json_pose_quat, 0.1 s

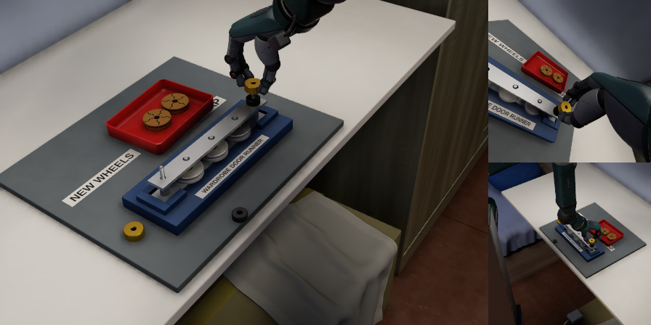R 224 -468 104, 1 -4 -100, 31 -95 4, 21, tips 15 30 124, 24 66 125, 6 66 125. Base. Camera 600 249 639, -34 -68 -65, -88 47 -3
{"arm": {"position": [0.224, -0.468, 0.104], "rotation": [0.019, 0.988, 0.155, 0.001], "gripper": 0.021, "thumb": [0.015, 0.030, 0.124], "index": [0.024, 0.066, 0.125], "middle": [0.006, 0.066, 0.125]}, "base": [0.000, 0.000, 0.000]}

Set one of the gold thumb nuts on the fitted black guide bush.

{"arm": {"position": [0.225, -0.468, 0.098], "gripper": 0.006, "thumb": [0.016, 0.038, 0.122], "index": [0.023, 0.062, 0.124], "middle": [0.006, 0.063, 0.124]}}
